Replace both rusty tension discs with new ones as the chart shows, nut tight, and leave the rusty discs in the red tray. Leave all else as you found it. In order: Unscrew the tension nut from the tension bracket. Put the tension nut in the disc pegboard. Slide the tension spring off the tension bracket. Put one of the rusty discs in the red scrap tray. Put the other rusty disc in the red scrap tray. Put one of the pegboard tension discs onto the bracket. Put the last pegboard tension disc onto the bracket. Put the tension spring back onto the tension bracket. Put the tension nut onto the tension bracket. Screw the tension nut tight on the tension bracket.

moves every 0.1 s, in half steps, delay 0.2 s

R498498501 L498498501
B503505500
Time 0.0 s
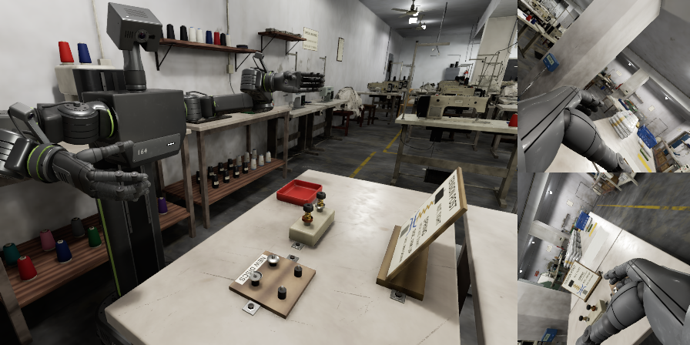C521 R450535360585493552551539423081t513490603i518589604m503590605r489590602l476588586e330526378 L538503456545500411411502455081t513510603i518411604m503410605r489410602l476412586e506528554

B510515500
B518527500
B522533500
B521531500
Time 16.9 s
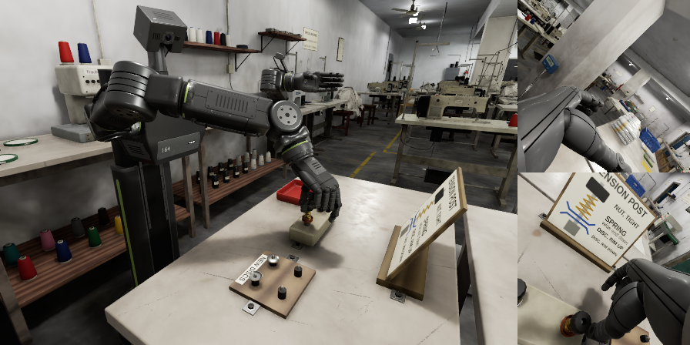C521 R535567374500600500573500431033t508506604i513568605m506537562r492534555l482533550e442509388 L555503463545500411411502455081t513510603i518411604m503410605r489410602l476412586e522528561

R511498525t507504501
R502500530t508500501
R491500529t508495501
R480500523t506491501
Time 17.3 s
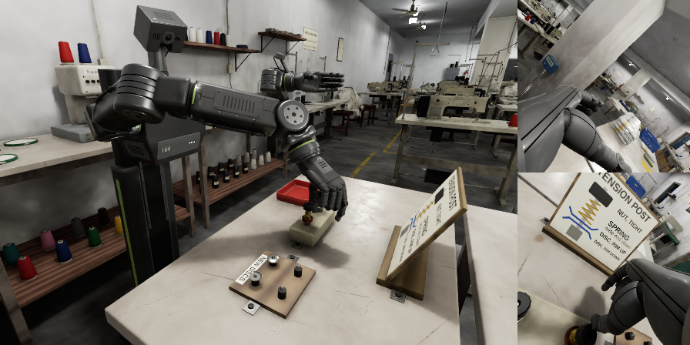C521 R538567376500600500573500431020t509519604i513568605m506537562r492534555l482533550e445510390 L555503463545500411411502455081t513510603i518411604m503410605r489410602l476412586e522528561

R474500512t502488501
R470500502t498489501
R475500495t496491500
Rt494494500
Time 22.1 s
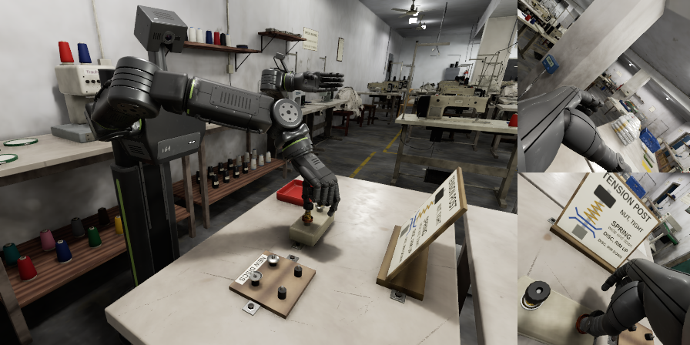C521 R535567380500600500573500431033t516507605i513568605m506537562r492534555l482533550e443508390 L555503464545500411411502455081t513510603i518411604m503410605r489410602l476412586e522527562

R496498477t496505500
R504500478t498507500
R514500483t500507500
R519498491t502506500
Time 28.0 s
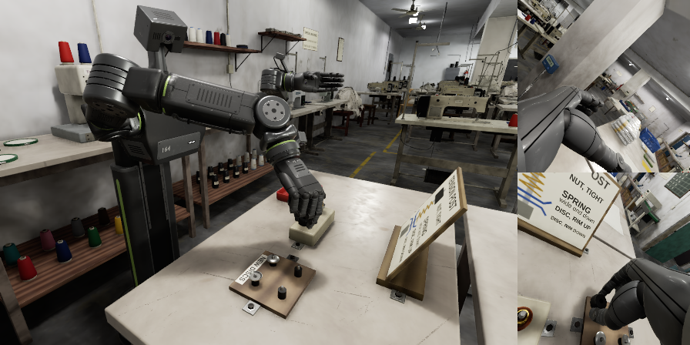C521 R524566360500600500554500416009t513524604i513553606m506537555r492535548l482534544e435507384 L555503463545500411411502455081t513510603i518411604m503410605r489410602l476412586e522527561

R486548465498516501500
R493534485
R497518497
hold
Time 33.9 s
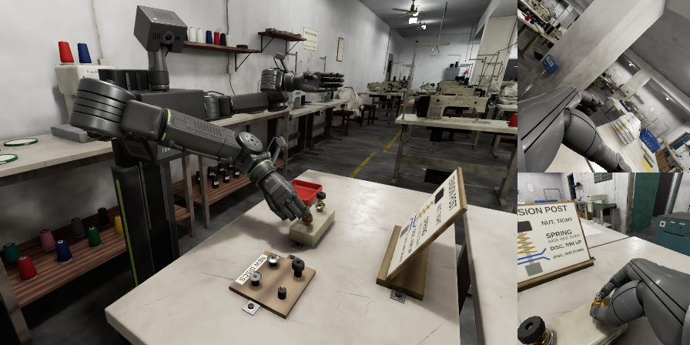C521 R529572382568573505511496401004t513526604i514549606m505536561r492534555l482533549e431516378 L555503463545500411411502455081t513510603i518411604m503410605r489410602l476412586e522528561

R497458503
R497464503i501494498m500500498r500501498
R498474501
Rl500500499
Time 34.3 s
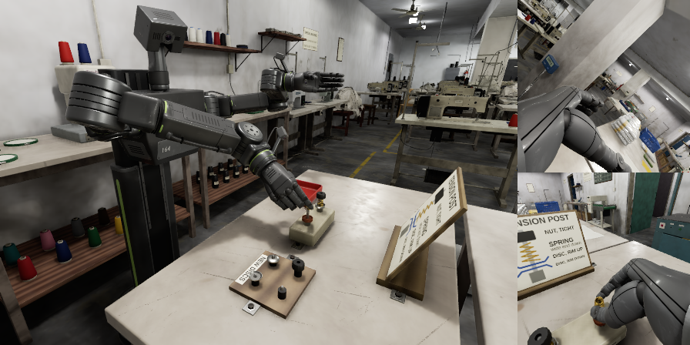C521 R529565382568573505511496401003t512526604i514548606m505536559r492534552l482533547e430513378 L555503463545500411411502455081t513510603i518411604m503410605r489410602l476412586e522527561

hold
R497498500t500498501i499502501m500500505r500499504l500500503
Rt500501501i500500501
Ri500499501
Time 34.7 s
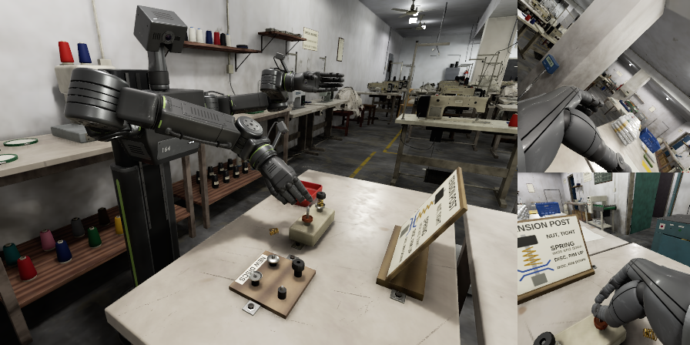C521 R529563383568573505511496401000t513530603i514542604m505536558r492535551l482533546e429512378 L555503463545500411411502455081t513510603i518411604m503410605r489410602l476412586e522528561

Rt500503501
Rt500504501
Rt500504500
Rt500506500
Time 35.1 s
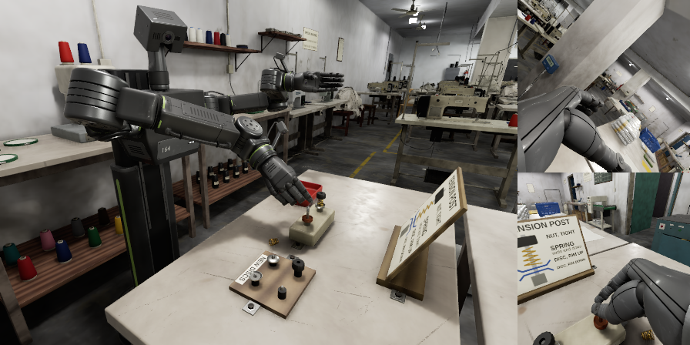C521 R529563383568573505511496401000t513531605i514543605m505536562r492534555l482533550e429512378 L555503463545500411411502455081t513510603i518411604m503410605r489410602l476412586e522528561

Rt500505498i500495498m500500499
Rt500501499i500499500
Rt500489501i499514502
Rt500479502i497531502m500500501
Rt500464500i499541499m500500501
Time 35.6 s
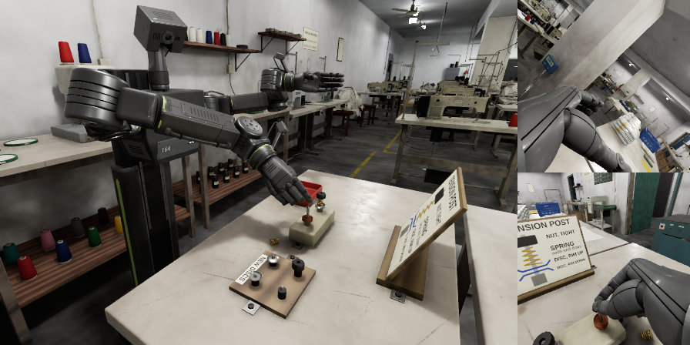C521 R529563383568573505511496401000t512533605i514543605m505536562r492534555l482533550e429512378 L555503463545500411411502455081t513510603i518411604m503410605r489410602l476412586e522528561

Rt501467498i500530498
Ri501520496
Rt500487497
hold
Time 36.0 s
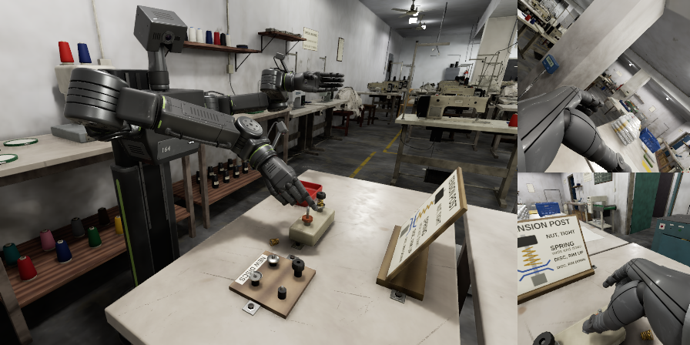C521 R529563383568573505511496401044t513502606i512581606m505536562r492534555l482533550e429512378 L555503463545500411411502455081t513510603i518411604m503410605r489410602l476412586e522528561

hold
R494506500t500506501i500496501
R492512499t500510498i500491500
R489518499t500514493i500489497
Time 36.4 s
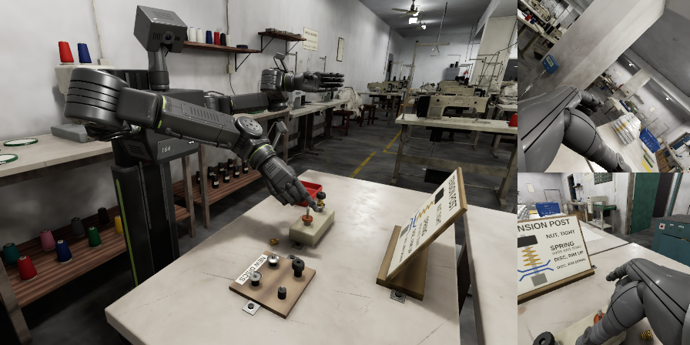C521 R529563383568573505511496401060t513490603i513589604m505536563r492534555l482533550e429512378 L555503463545500411411502455081t513510603i518411604m503410605r489410602l476412586e522528561

R487520500t500513487i500488489
R490524501t500511488i500488487
R492528499t500511492i500490490
R494530500t501509497i501490496
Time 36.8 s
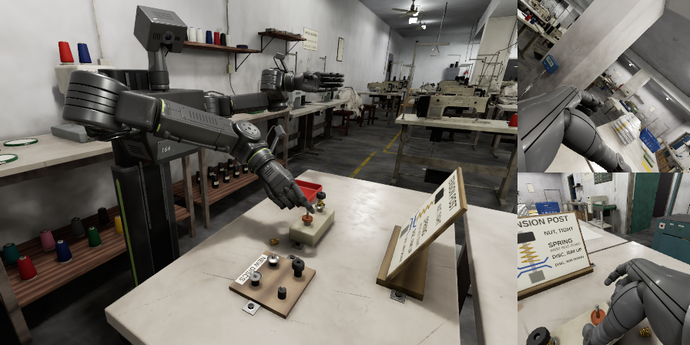C521 R528566382568573505511496401039t513505598i513576601m505536563r492534555l482533550e428513378 L555503463545500411411502455081t513510603i518411604m503410605r489410602l476412586e522528561

R496530501t500502499i500498499m500500499
R501524502t500501500i500499500m500501500
R506520500t499499500i500499500m500501500
R508514501t500501500i501496499m500500499r499500499l500500499
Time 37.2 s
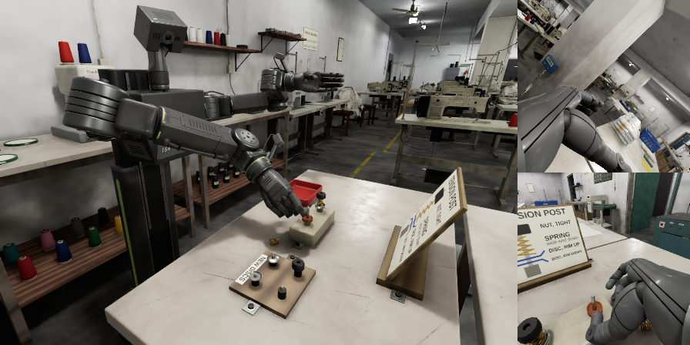C521 R527571382568573505511496401022t514515590i513564592m505536562r492534555l482533550e429516377 L555503463545500411411502455081t513510603i518411604m503410605r489410602l476412586e522528561

R510514502t500502500i500497500m500499500r500500501l500499500
R507512502i500498500m500499499r499500500e514502507
R507508502m500500501r500500501
R506504500i500498500
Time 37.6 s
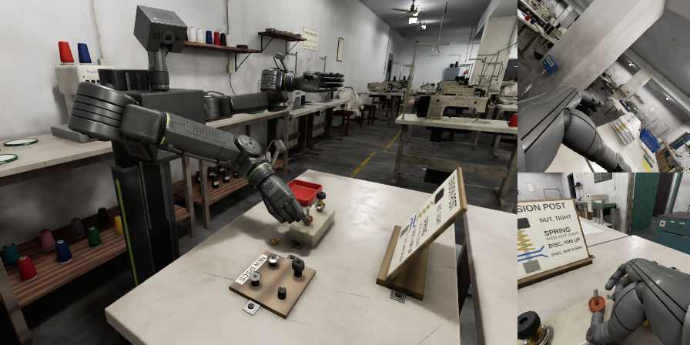C521 R529574382568573505511496401022t513515590i514562591m505537562r492534555l482533549e431518378 L555503463545500411411502455081t513510603i518411604m503410605r489410602l476412586e522527561

R503504500t500501499i500497499m500500498r500500498l501501499
Rt501500500i500501500m500500501r500500501l501500500
Rm500500501r500500501
R498500501m500500501r500500501l500500501
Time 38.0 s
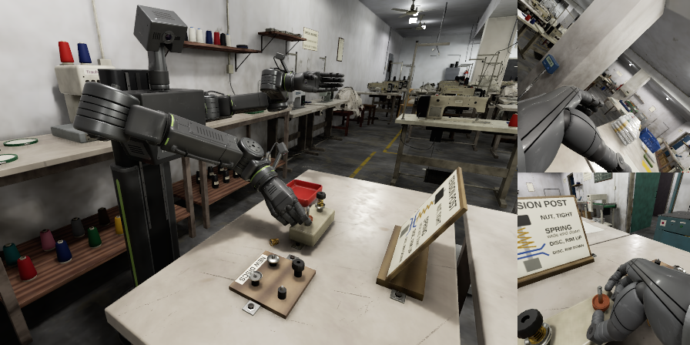C521 R530575383568573505511496401019t513517590i514560591m505537562r492534555l482533550e432518378 L555503463545500411411502455081t513510603i518411604m503410605r489410602l476412586e522527561

hold
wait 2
Rt500505500i500495500
hold
hold
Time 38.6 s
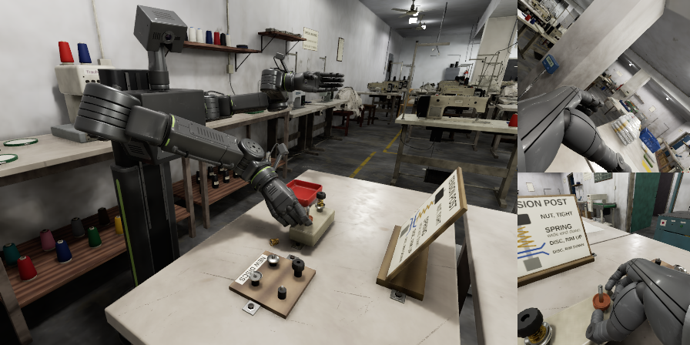C521 R530576383568573505511496401020t514517590i514562591m505536562r492534556l482533550e433518378 L555503463545500411411502455081t513510603i518411604m503410605r489410602l476412586e522527561

Ri500495500
Rt500501500i500495500
Rt500502500
Rt500503500i500500501
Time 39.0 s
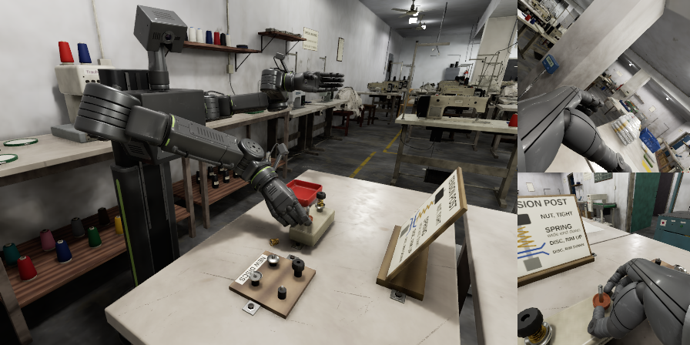C521 R530576383568573505511496401012t514522591i514556591m505536562r492534556l482533550e433518379 L555503463545500411411502455081t513510603i518411604m503410605r489410602l476412586e522527561

Rt500501500i500499500
Rt500501499i501496498m500500499r500500499l500500499
Rt500501499m500500497r500500497l500500498
Rt500503499i501495498
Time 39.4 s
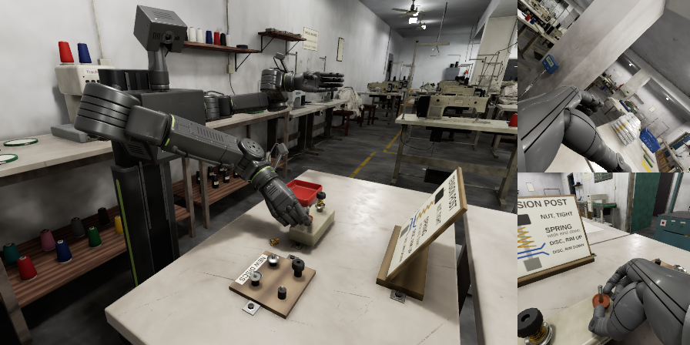C521 R530576383568573505511496401010t514523591i514555592m505536562r492534556l482533550e432518378 L555503463545500411411502455081t513510603i518411604m503410605r489410602l476412586e522527561

Rt500502499m500500497l501500498
Ri500496499m500500498r500500498l501500498
Rm500500498
Rr500501498l500501499
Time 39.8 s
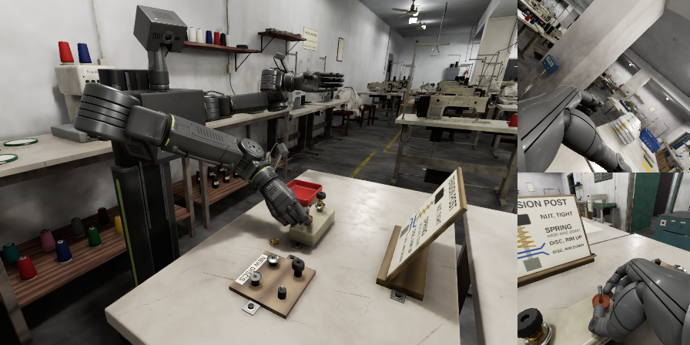C521 R530576383568573505511496401010t514523591i515554592m505536559r492534553l482533548e432518378 L555503463545500411411502455081t513510603i518411604m503410605r489410602l476412586e522527561

hold
R498498501
R498492501
R498484501l500500499
R498474501
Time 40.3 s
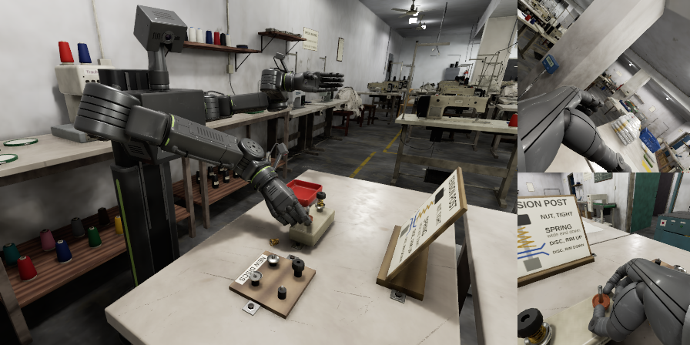C521 R530576383568573505511496401010t514523590i515554592m505536557r492535551l482534546e432518378 L555503463545500411411502455081t513510603i518411604m503410605r489410602l476412586e522527561

R498470501
R497468500
R498468501
R498464504
